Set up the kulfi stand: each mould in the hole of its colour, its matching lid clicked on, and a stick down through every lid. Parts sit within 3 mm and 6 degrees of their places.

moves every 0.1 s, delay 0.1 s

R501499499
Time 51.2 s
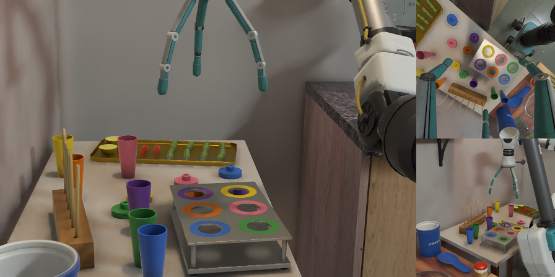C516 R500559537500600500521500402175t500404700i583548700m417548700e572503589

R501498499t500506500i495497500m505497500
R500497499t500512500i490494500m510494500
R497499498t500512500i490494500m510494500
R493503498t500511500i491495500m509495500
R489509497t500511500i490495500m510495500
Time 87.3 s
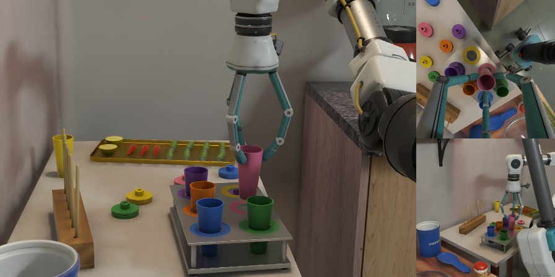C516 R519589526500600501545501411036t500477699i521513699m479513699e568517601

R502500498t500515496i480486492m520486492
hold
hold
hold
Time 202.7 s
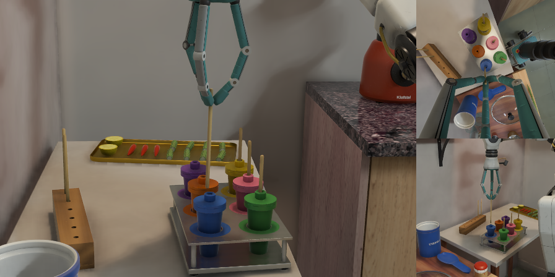C516 R502558503500600500564500423002t500492700i506504700m493504700e545479581

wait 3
R503500498
R504501497
R504502497i494496498m506497498
R503503498
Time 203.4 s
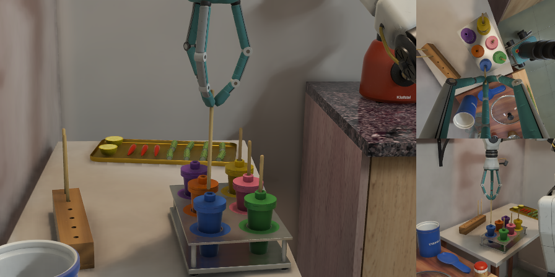C516 R502559503500600500564500423002t500492700i506504700m493504700e545479581

R502506499
R501508500
R501506499
R501503499
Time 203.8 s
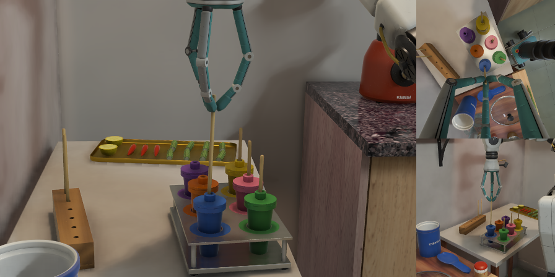C516 R503561502500600500564500423002t500492700i506504700m494504700e544480580

hold
hold
hold
R500506500499500498500
R499515501498500497500
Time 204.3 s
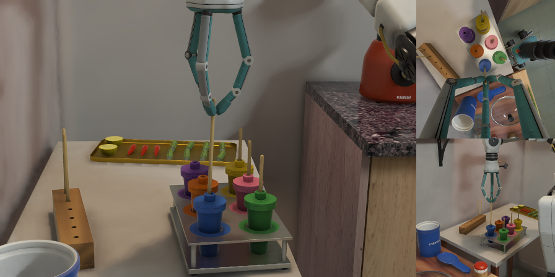C516 R503562502500600500564500423002t500492700i506504700m494504700e544480580

R498529501497500496500
R498539501497500496500e485521508
R499544500e484521506
R500543500e485519504
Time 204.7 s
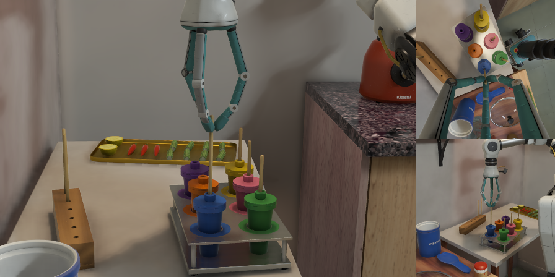C516 R502570503504600497564495423002t500492700i506504700m494504700e541484582

R501535500
R502524499t500503499i495497498m505497498
R502514499t500501499i498499499m502499499
R501508499500500500500t500499500i501500500m499500500
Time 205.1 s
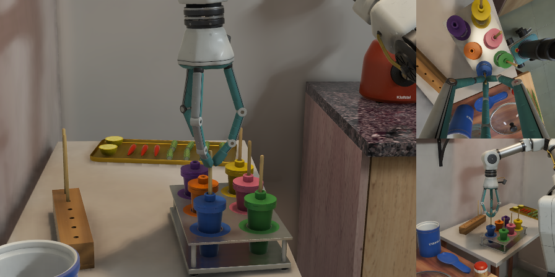C516 R502584503505600497564494423002t500492700i506504700m493504700e537488582

Rt500499500i501501500m499501500
Rt500498500i502501500m498501500
Rt500497500i502501500m498501500
Rt500494500i505503500m495503500
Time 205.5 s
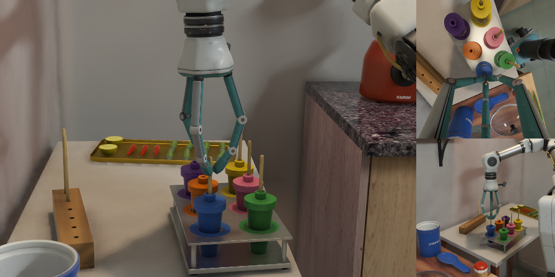C516 R502586503506600497564494423006t500491700i508505700m492505700e536489582

Ri505503500m495503500
hold
R502498499
R502494499
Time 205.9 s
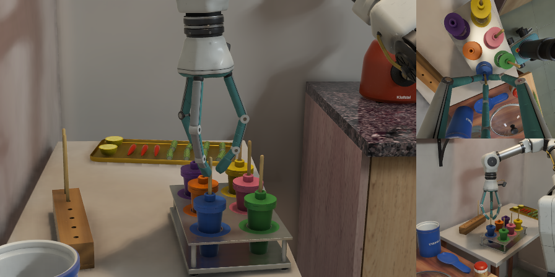C516 R502586503506600497564494423018t500485700i513508700m487508700e536489582

R501489499
R498479501i500500499
R493472503
R481471510
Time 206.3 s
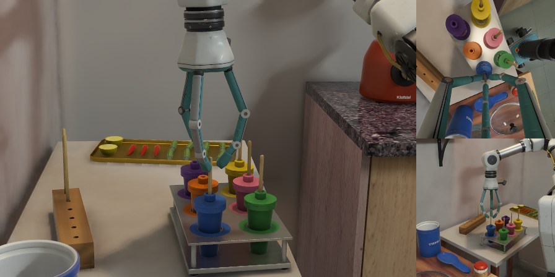C516 R502583503506600497564494423018t500485700i513508700m486508700e537488582

R468476517
R456485524e496511506
R450493527500500501500e492513504
R448498528e489515502
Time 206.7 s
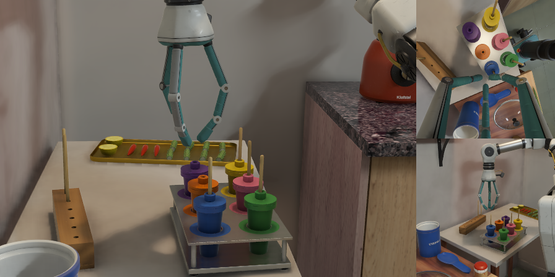C516 R492575508506600496564493423018t500485700i513508699m486508700e538488583

R448499528
R448500529
R447501529
R447501528501500502500
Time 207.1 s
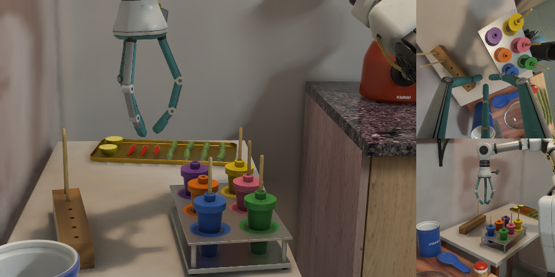C516 R474574519505600496564493423018t500485700i513508699m486508700e534492583

R447501528
R448501528
R449502528
R453503525501500502500e477518484
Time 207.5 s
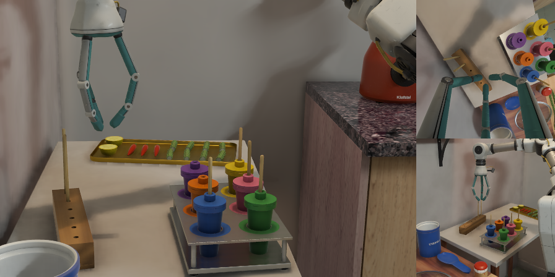C516 R455575529505600496564494423018t500485700i513508699m486508700e528495579

R459504522e479518485
R471506515
R482506510
R493504504
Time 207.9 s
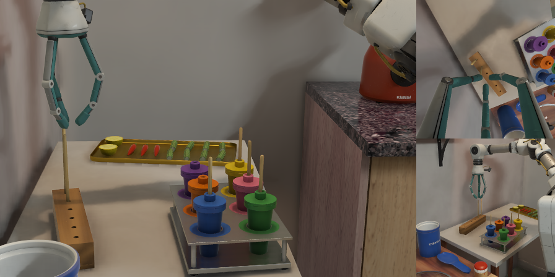C516 R440577538504600497564495423018t500485700i513508699m486508700e521500573

R498501501
hold
hold
hold
R503505497500500501500
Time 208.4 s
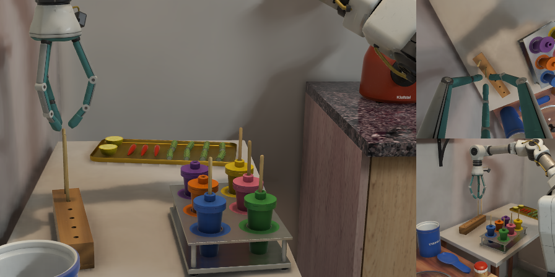C516 R437579539503600497564496423018t500485700i513508699m486508700e520501572

R504511496
R504517496501500502500
R503519497t500503500i498499500m503498499
R502517498501500502500t500503499i497498499m505497498
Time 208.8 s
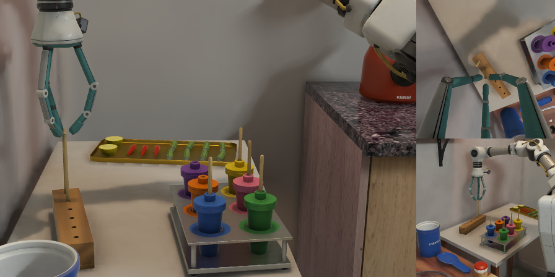C516 R438582538502600497564497423018t500485700i513508699m486508700e520501573

R502512499t500504499i495497499m506496498
R502506500t500501500i500499500m500499500
Rt500503499i497498499m502499499
R502500499t500499501i501501501m498502501
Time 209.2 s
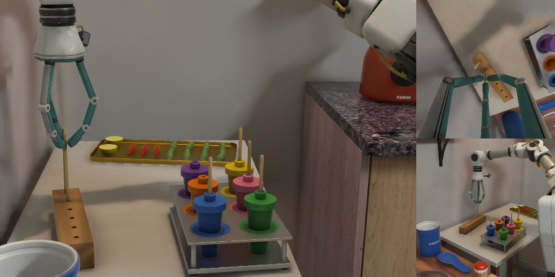C516 R438587538501600498564498423009t500488699i510505698m491505698e520502574

Rt500501501i499500501m501500501
Rt500503501i498499501m501499501
Rt500505500i496498500m503498500
Rt500506500i496498500m504498500
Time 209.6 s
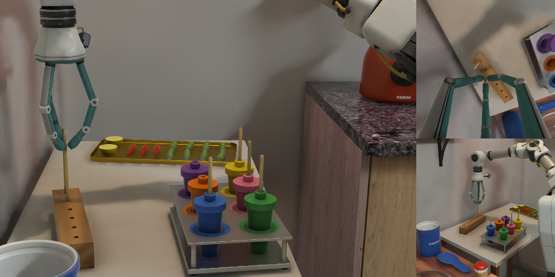C516 R438588538501600498564498423008t500490700i509505699m491505699e520503574

Rt500505500i496498500m504498500
Rt500503499i496498499m503498499
Rt500503498i495496497m504497497
Ri495496497m505497497
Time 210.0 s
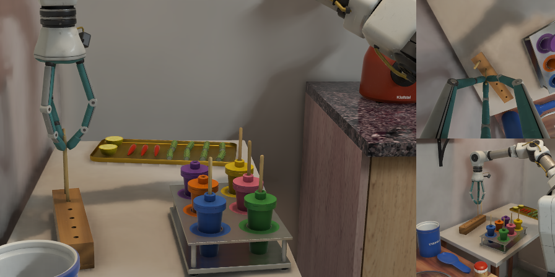C516 R438588538501600498564498423003t500493700i507505700m493505700e520503574

hold
Ri496498498
hold
hold
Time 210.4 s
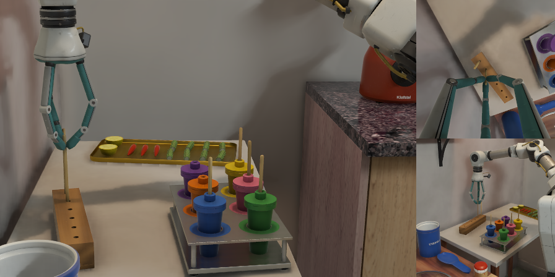C516 R438588538501600498564498423003t500493699i507504699m493504699e520503574

R501493499
R501485499
R502473499
R505465499
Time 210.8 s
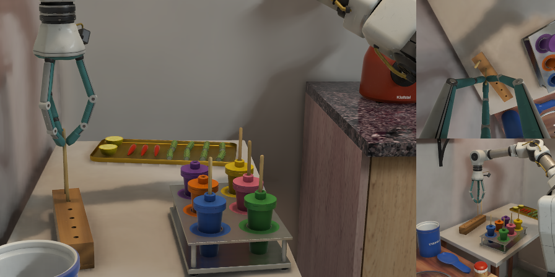C516 R438585538501600498564498423003t500493699i507504699m493504699e520502574

R517464496
R531467493501500500500e518487514
R547473489
R556476487
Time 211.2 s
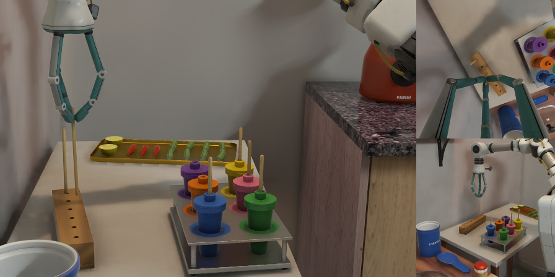C516 R444574536500600499564499423003t500493699i507504699m493504699e524497575

R562479485
R563480485
R564480485e529494524
R563480485e527497522
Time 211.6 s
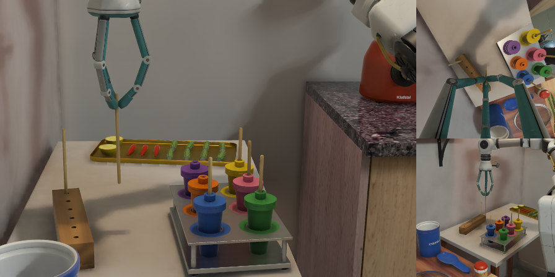C516 R465567531500600499564499423003t500493699i507504699m493504699e536491584

R563480484501500500500e526498520
R562481485
R558483486
R552487488
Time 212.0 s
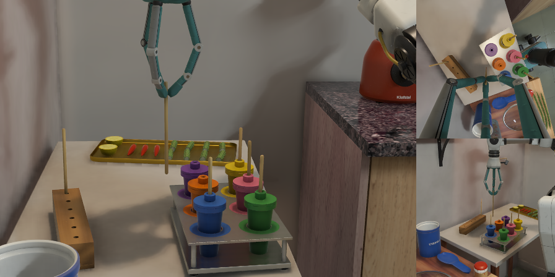C516 R486560526499600500564501423003t500493699i507504699m493504699e546489591

R539493490
R526498493
R514500496
hold
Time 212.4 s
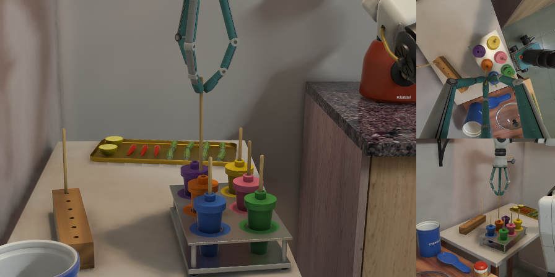C516 R498558523499600500564501423003t500493699i507504699m493504699e552488594

R502499499500500499500
hold
hold
hold
